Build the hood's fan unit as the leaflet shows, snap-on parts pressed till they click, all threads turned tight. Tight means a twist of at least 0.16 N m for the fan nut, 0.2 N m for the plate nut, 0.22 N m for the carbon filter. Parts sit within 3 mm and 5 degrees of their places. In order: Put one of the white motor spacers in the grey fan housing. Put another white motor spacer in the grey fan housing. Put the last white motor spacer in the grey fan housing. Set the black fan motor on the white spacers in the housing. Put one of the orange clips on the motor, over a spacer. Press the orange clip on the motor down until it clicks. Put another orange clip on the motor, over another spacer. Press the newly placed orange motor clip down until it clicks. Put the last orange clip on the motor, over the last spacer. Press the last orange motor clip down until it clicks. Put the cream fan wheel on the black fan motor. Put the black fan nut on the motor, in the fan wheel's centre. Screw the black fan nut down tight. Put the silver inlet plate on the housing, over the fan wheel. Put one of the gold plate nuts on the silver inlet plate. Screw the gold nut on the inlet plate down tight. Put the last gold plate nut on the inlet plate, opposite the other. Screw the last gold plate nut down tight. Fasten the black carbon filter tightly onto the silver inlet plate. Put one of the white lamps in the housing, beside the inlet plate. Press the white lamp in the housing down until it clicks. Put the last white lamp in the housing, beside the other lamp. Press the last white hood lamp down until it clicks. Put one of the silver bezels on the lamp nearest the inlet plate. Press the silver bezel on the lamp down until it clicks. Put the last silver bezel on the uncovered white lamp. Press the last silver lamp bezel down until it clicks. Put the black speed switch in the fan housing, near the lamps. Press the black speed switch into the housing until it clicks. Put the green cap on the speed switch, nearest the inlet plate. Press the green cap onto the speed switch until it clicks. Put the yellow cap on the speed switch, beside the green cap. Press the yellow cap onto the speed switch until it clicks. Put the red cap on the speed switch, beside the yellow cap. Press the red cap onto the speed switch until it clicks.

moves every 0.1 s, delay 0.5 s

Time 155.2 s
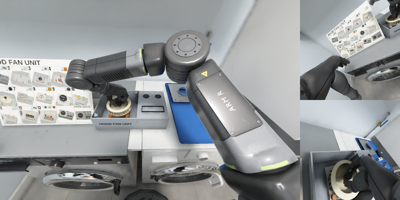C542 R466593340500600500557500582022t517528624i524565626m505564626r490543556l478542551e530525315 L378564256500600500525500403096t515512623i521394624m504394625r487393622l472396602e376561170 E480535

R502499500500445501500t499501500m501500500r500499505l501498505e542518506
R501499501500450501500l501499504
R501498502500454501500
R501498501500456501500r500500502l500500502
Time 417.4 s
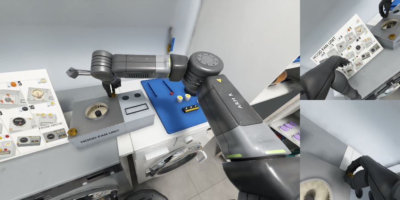C542 R456587350499600501477499597009t524538622i524559625m507566626r490543556l478542551e543539322 L379564255500600500525500403096t515512623i521394624m504394625r487393622l472396602e376561170 E480535

Rt498498500i499500499m500502499
Rt496494500i499504499m500505499r500499501l500499501
Rt492491501i499505500m500502500r500499502
Rt489490501i499505500m500499500r500498506l501498505
Rt490492501r500499504l501499504
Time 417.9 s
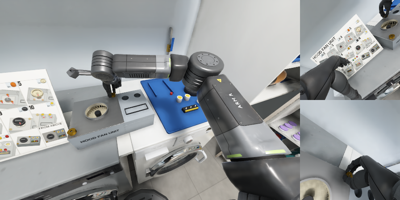C542 R456587350499600501477499597014t526537623i525563626m506568627r490543556l478542551e543539322 L379564256500600500525500403096t515512623i521394624m504394625r487393622l472396602e376561170 E480535

Rt496497500i500500501l501499506
Rt500501500i500499500r500500502
R501499499500499500500l500499503
R501499499500493500500r500500502l500500502
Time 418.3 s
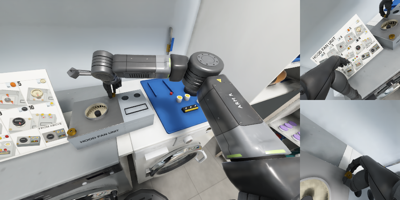C542 R456588350500600501477499597026t520529624i524568625m506571626r490542557l478541552e542539323 L378564256500600500525500403096t515512623i521394624m504394625r487393622l472396602e375561170 E480535

R502499500500484500500r500500502
R502499500500469500500r500500502
R503499500500457500500r500500502
R502499500500451500500
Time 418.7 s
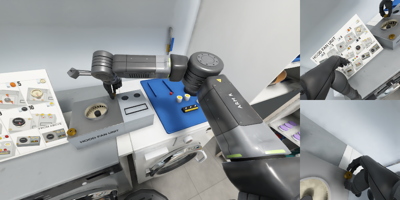C542 R456588350500600500477499597029t515525624i523569625m506569626r490541562l479539558e542539322 L378564256500600500525500403096t515512623i521394624m504394625r487393622l472396602e375561170 E480535

R502498500500453501500e521516503
R501498500500468501500
hold
R500499499500497501500
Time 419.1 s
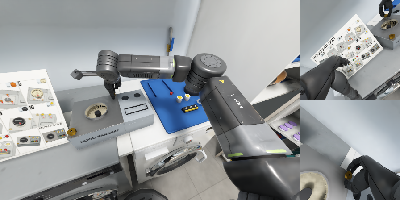C542 R456588350500600500451500587028t515526624i523568625m506569626r490541565l478539560e550542324 L378564256500600500525500403096t515512623i521394624m504394625r487393622l472396602e375561170 E480535

hold
hold
R501499500500500500500
Rt500501500i500498500m500496499
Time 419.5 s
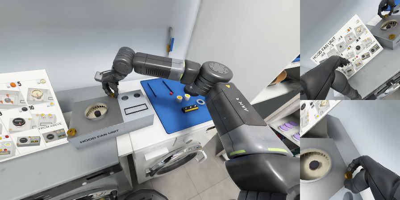C542 R456588350500600500414500551028t515526624i523568625m506569626r490541566l478539560e555547325 L378564256500600500525500403096t515512623i521394624m504394625r487393622l472396602e375561170 E480535

Rt500504500i500496500m500494499
hold
Rt500503500i500496500m501500500
Rt500503500i500496500m500501500
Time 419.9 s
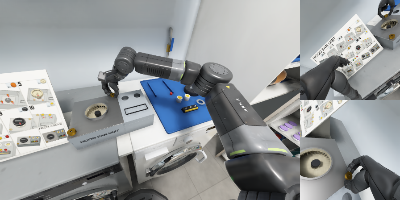C542 R456588350499600500413499550028t515526624i523568625m506569626r490541566l478539560e555547325 L378564256500600500525500403096t515512623i521394624m504394625r487393622l472396602e375561170 E480535

Rt500499500i500501500m500499500
Rt501514496i499494498m499491497r500500499l501500499
R501499499500503500500t503527490i498488496m499485494r500500497l501500497
R501499499500506500500t503530488i498485495m499484493
R501498499500507500500t503527489i498488496m500486494r500500497l501500497
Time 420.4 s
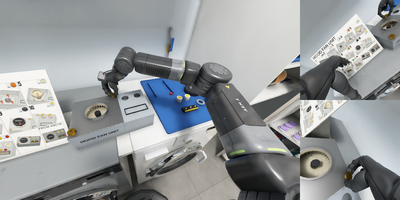C542 R456588350500600500413500550021t515529624i523564625m506566625r490541566l478539560e555547325 L378564256500600500525500403096t515512623i521394624m504394625r487393622l472396602e375561170 E480535

R501499500500507500500t503527489i498487496m500485494r500500497
R501499500500508500500t505531486i498485494m500483492l500500498
R501499500500508500500t506535483i498483493m500481491r500500497l500500498
R501499500500508500500t506537481i497482492m500480490l500500498
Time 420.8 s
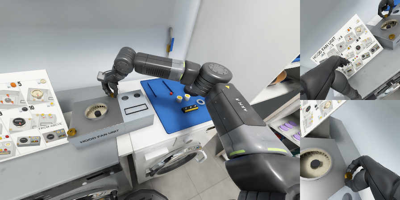C542 R456588350500600500415500553016t515532624i523562625m505564625r490540563l479539557e555547325 L378564256500600500525500403096t515512623i521394624m504394625r487393622l472396602e375561170 E480535

R501498499500507500500t505531487i497486495m500483493r500501497l500501498
R501498499500507500500t505524491i497490497m499486495l500501498
R501499499500507500500t506523492m499487495r500501498l500501498
R501499499500508500500t506522492i497491497r500501499
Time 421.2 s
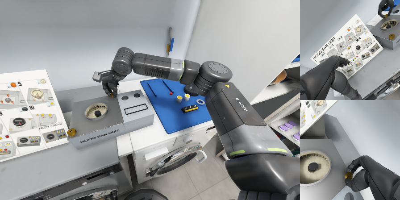C542 R456588350500600500422500562015t514532624i525561625m506564625r490540559l479539554e554546325 L378564256500600500525500403096t515512623i521394624m504394625r487393622l472396602e375561170 E480535

R501499500500508500500l500501499
R501499500500508500500t508524491i498490496m500486494r500501499
R502499500500507500500e496494499
R502499500500505500500t510525490i498490496r499501499
